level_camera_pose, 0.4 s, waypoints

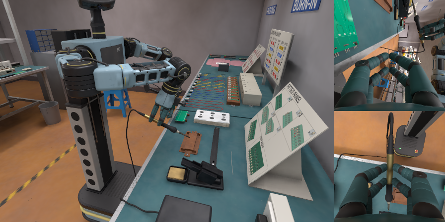R -46 357 648, -38 92 4, 12 0 99, 7, tips 19 -10 130, 19 13 130, -19 12 130, -19 -11 131. L -15 465 900, -29 26 -92, -8 -97 -25, 0, tips 19 7 131, 19 -8 131, -19 -7 131, -19 8 131. Base. Camera 523, 0 44 90, 100 1 0
R488589412462592504512500599007t500500500i500500500m500500500r500500500 L496616475471526408492403475000t500500500i500500500m500500500r500500500 B500500500

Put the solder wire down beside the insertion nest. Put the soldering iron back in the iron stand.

R490587383461592508522500598000t500526484i499464476m499464475r501535476 Lt500499500i500501500m500501500r500499500
